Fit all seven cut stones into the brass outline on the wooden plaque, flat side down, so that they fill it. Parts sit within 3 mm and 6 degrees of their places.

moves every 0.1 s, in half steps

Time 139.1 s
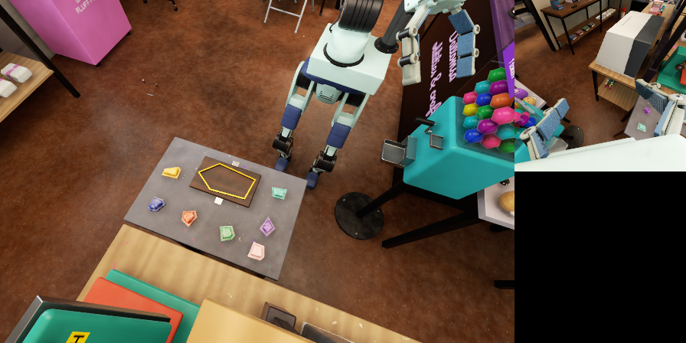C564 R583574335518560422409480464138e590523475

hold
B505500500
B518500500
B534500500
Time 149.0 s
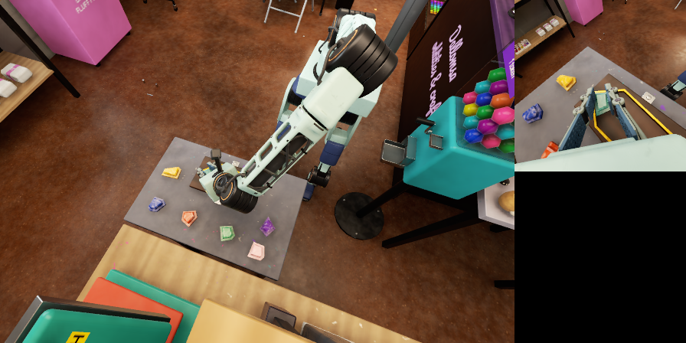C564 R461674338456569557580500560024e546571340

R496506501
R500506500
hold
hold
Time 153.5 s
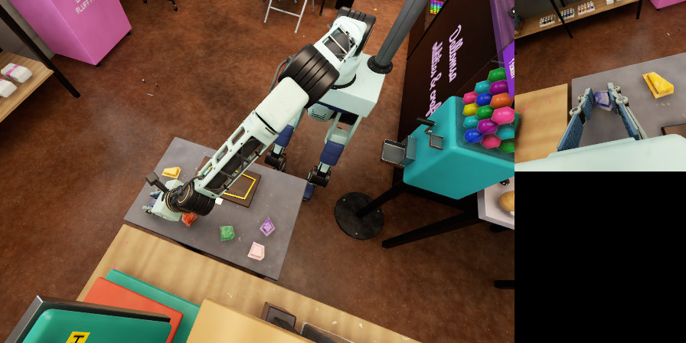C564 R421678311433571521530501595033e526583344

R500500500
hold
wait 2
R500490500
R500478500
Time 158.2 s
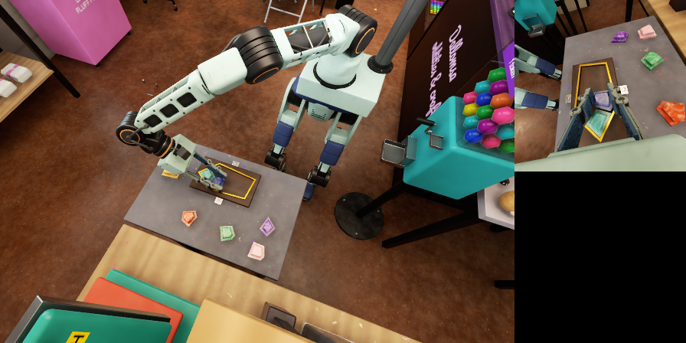C564 R471674329567572483476500403033e501588364

R494506498500502500500
R496506499
R498506499
hold
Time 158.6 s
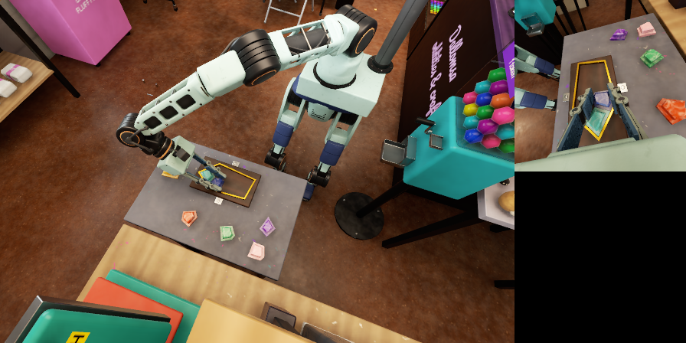C564 R470675329567572483475500403033e500590365

hold
R500500500500500500510
R500500500500500500506
hold
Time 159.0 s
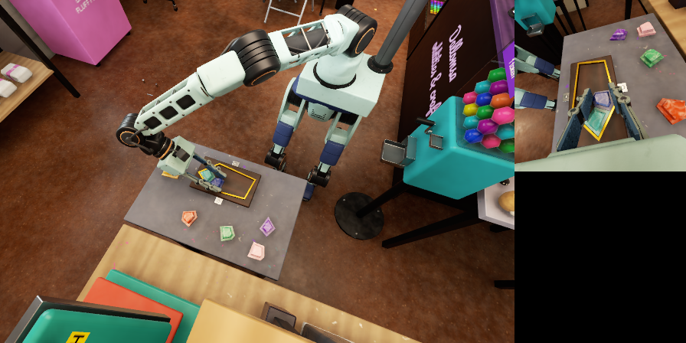C564 R470675329567572483475500403040e500590365

hold
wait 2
R500492500
R500482500
R503468497500502500500
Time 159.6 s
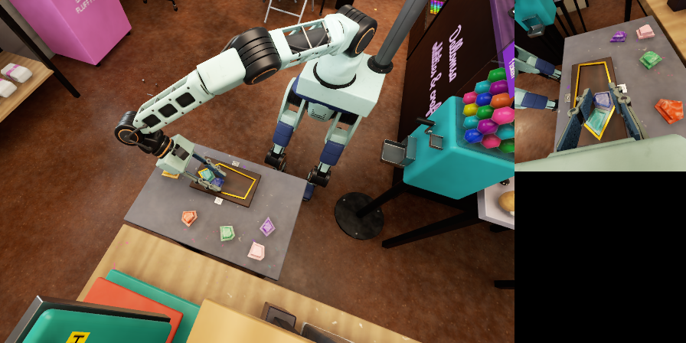C564 R470673329567572482475500403040e501588365

R513462489500506500504
R534470470499518498500
R558486452499532496500
R577496435499544496500
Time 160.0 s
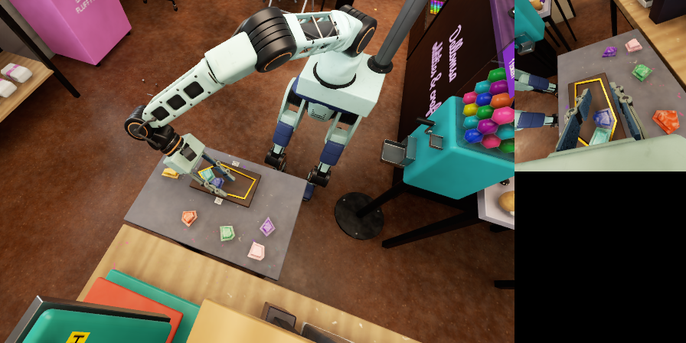C564 R479668321564570470458500409044e507577362

R591498422497554495500
R597500416497556495500
R596502419497556497500
R588508427497550497500e576442489
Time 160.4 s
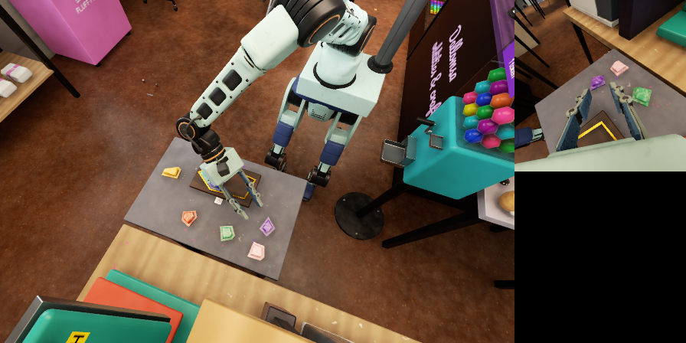C564 R500668303548567444424499435044e523559359

R575514441497542497500
R548520462499528498500
R524522482500514500500
R509516492500506500500
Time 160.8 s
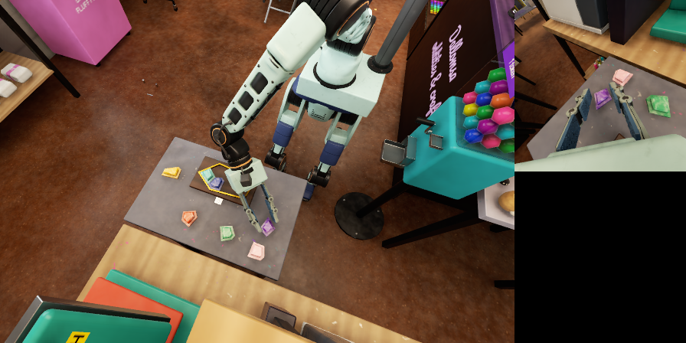C564 R509672296537566435414499450044e532555357

R503508497
R500504500
hold
hold
hold
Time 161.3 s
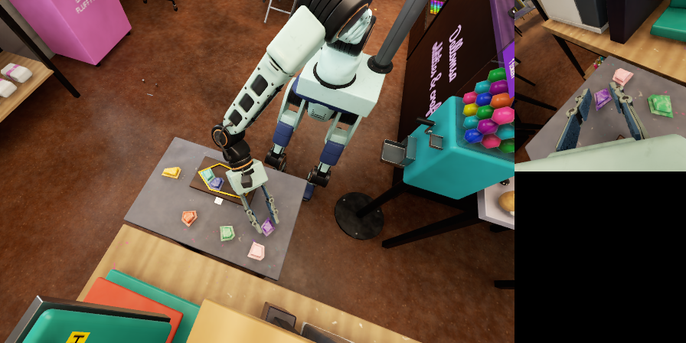C564 R510673295537566435413500450044e532555357

R500506500
R500514500
R499520502
R499522502500502500493
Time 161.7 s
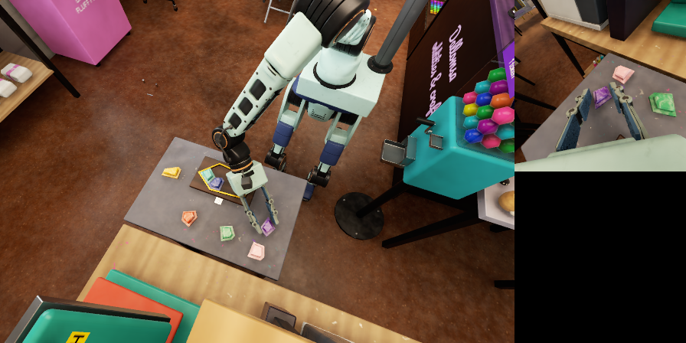C564 R510676296537566435413500450044e531557356

R500518500
R500512500
R500506500
hold
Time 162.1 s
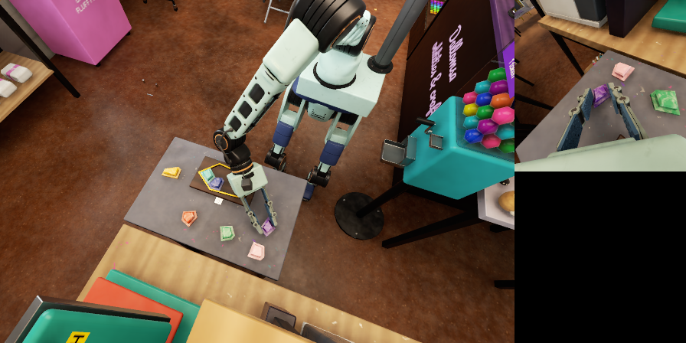C564 R510678296537566434413500451037e530559355

R500500500
R500500500500500500487
hold
hold
hold
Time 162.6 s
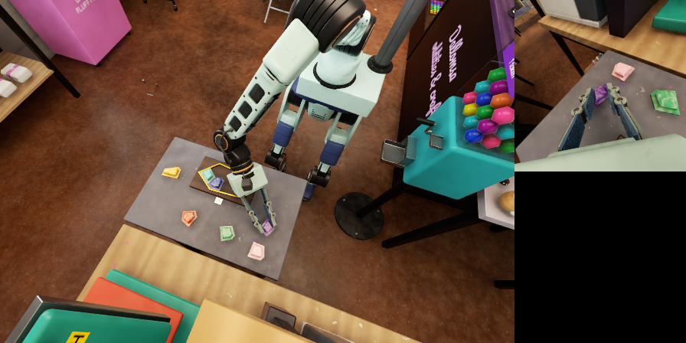C564 R510678296537566434413500451029e530559355

hold
R500500500500500500494
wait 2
R500492500
R500482500
R499460502
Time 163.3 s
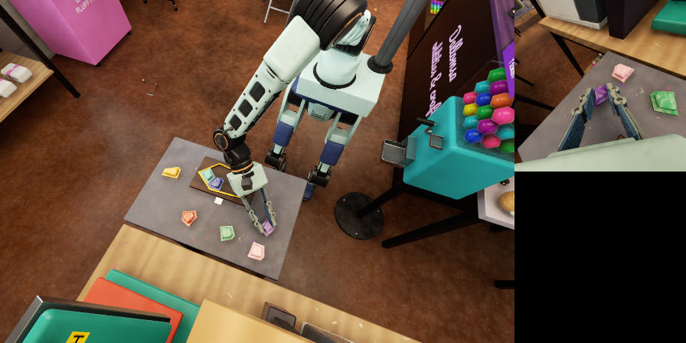C564 R510677296537566434413499451029e531558355

R496446505500504500500
R489448518500516500500
R481462530500528500500
R473480544498542499500
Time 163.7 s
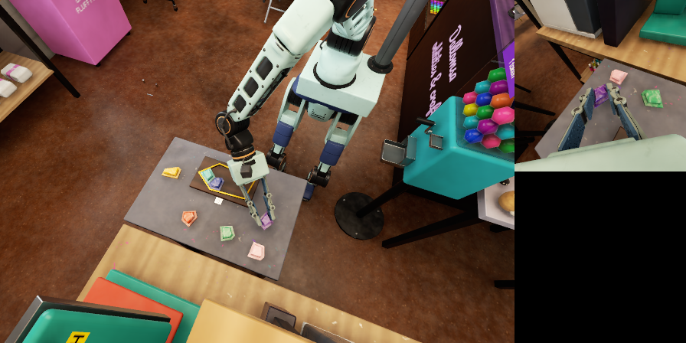C564 R507666299529566430408499461029e535548362

R465494557500554500500
R461500562500558500500e522470525
R461500562501560498500e526474518
R461502562500560500500
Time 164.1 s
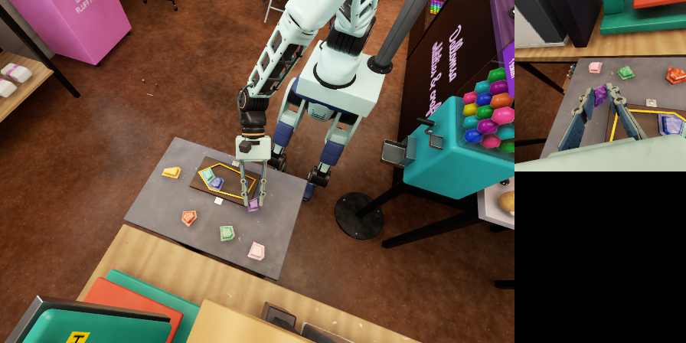C564 R499665312497565424400500503029e539541368

R461504562502558501500
R468510553502550501500
R476518541502540501500
R483522524500526500500
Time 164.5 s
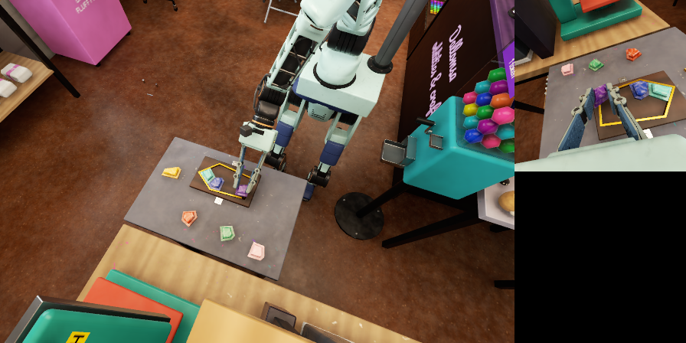C564 R492668324469566431408500540029e544539367

R491522510500512500500
R497514503
R500506500
R500502500
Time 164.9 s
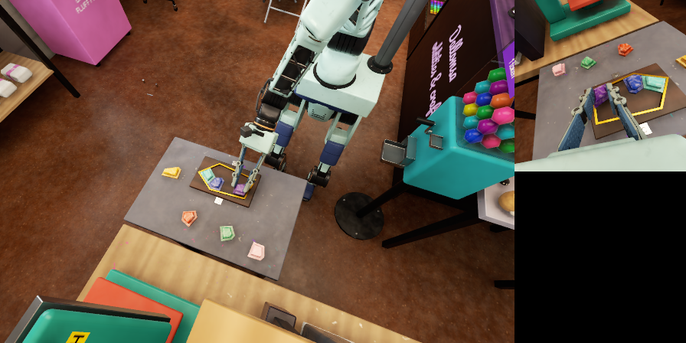C564 R491671325466566433411500545029e543542364

hold
hold
hold
R500506500
R499512502
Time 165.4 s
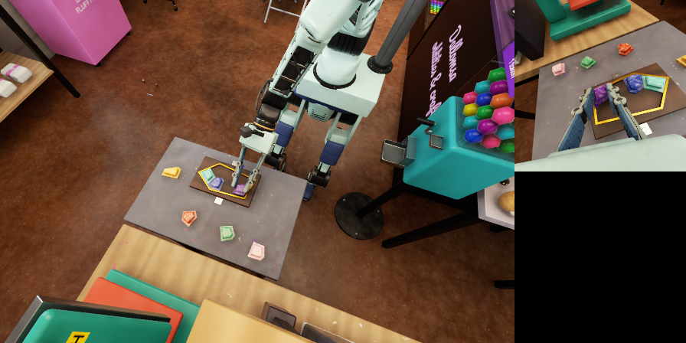C564 R491672325466566433411500545029e543543363

R499514502
R499514502
R501510498
R501506496
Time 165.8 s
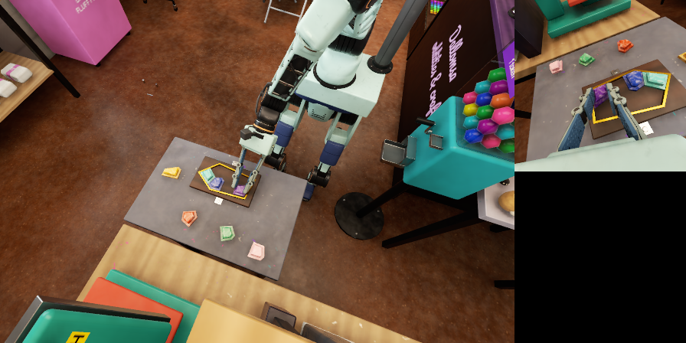C564 R491674326466566433411500545029e541546361

R503504497
R502504499
R500504500
hold
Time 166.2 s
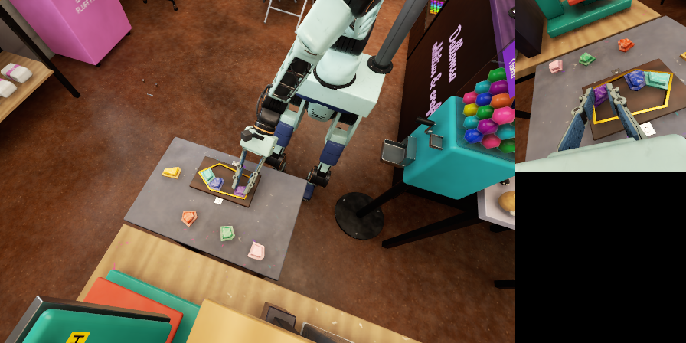C564 R491675325466566433411500545029e541547360

hold
hold
R500500500500500500510
R500500500500500500506
hold
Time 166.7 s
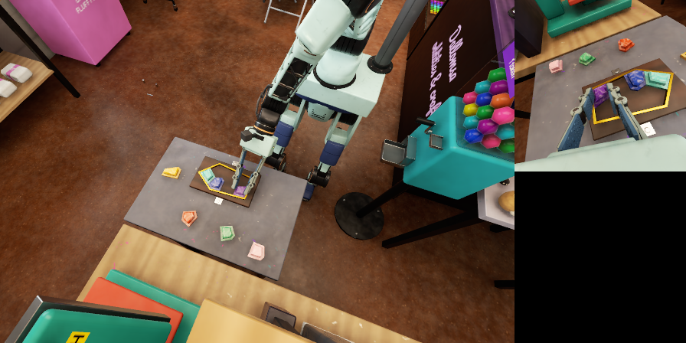C564 R491675325466566433411500545035e541547360

hold
hold
hold
R500492500
R501482498
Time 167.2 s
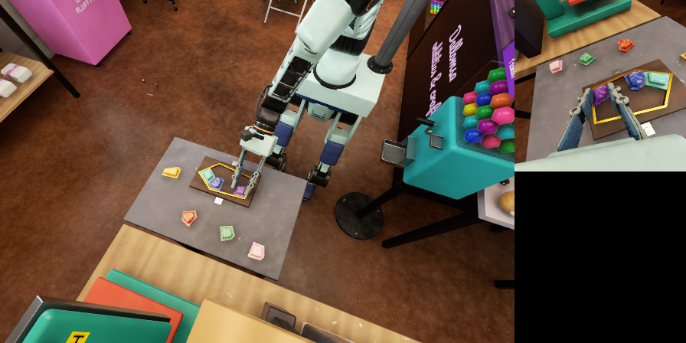C564 R491674325466566433411500545035e542546360

R502466494
R504460485500496500515
R510470457498488499500
R515488425498482499500
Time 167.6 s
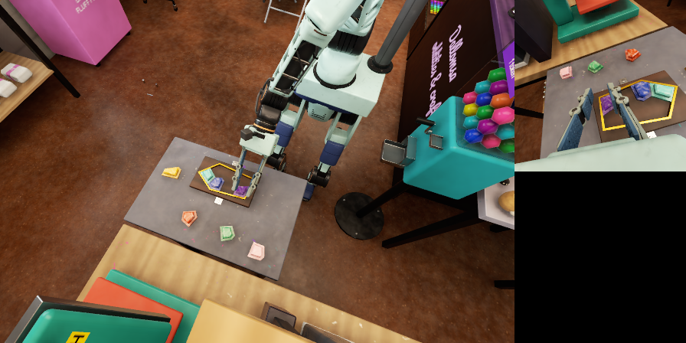C564 R493668319470565430408500540035e545540366

R521498398498476501500
R528500381498470501500
R529500377498468501500
R527502377498468501500
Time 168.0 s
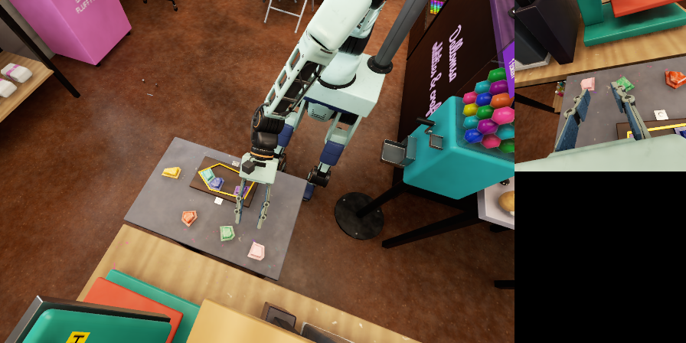C564 R499668293486564424402500518050e546544361

R526508389498472499500
R523514407498476499500
R516518438498484501500
R507522467498492499500
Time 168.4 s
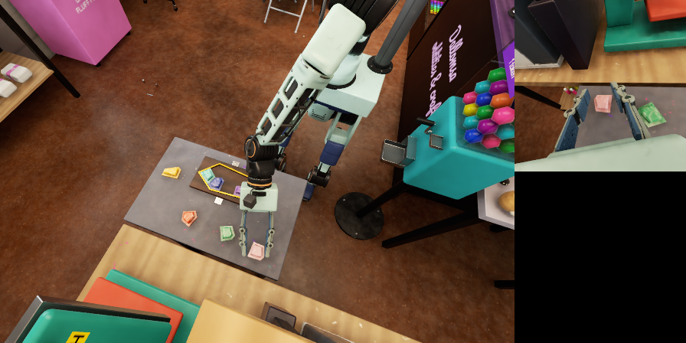C564 R503671275497563423400499503050e544551355

R503516488498496499500
R501510498
hold
R499502502
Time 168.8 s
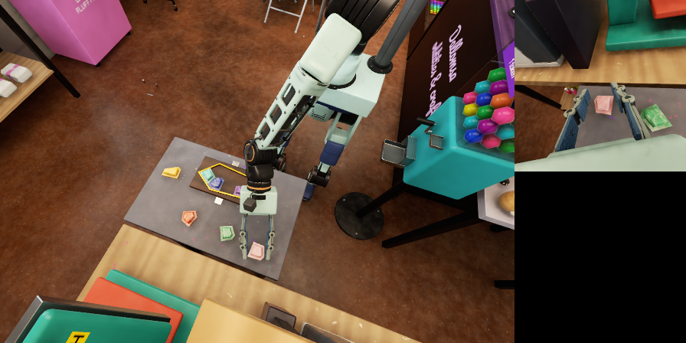C564 R503673274498563422400500502050e543554353

hold
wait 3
R500506500
R500514500
R500520500
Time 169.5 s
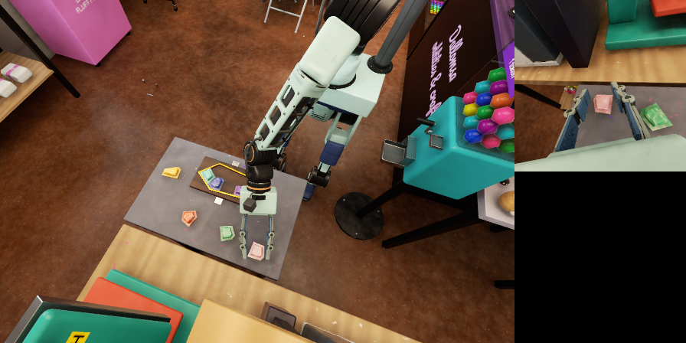C564 R503674274498563422400500502050e542555352

R500520500500502500493
R500516500
R501512498
hold
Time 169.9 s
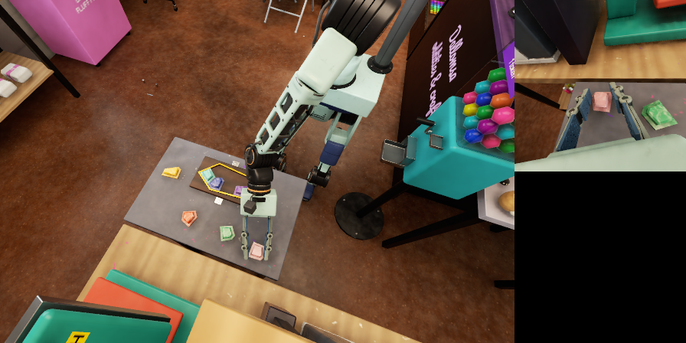C564 R503678274498563422400500503043e542557350

hold
R500498500500500500487
hold
hold
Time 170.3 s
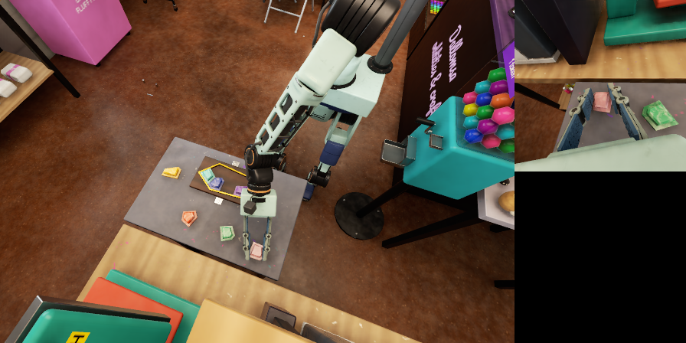C564 R503678274498563422400500503035e542557350

hold
hold
R500500500500500500494
hold
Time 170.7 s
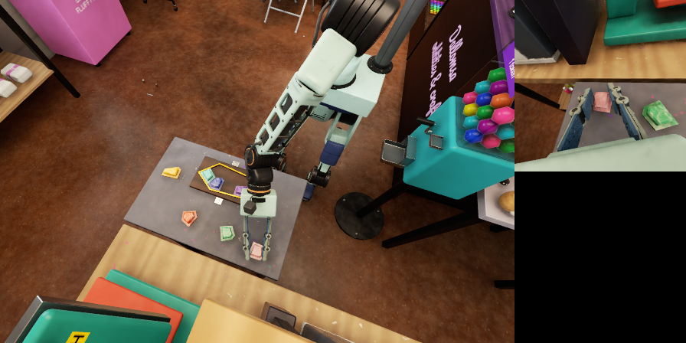C564 R503678274498563422400500503034e542557350

hold
R500492500
R499478502
R499456504500502500500
R497442510500506500500
